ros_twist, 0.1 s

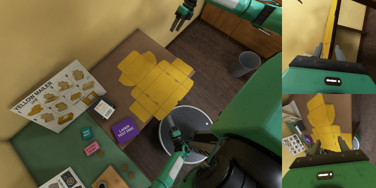R 568 -263 1044, 4 56 -83, -7 -83 -56, 60. L 244 117 809, 88 -47 -9, -10 0 -100, 44. Base. Camera 267 288 1694, 24 -18 -95, -72 -70 -6

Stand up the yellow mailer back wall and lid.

right_twist: {linear: {x: 0.000, y: 0.000, z: 0.000}, angular: {x: 0.00, y: 0.00, z: 0.00}}
right_gripper: {position: 0.060}
left_twist: {linear: {x: 0.120, y: -0.107, z: -0.022}, angular: {x: 0.02, y: -0.23, z: -0.06}}
left_gripper: {position: 0.044}
cmd_vel: {linear: {x: 0.000, y: 0.000}, angular: {z: 0.00}}
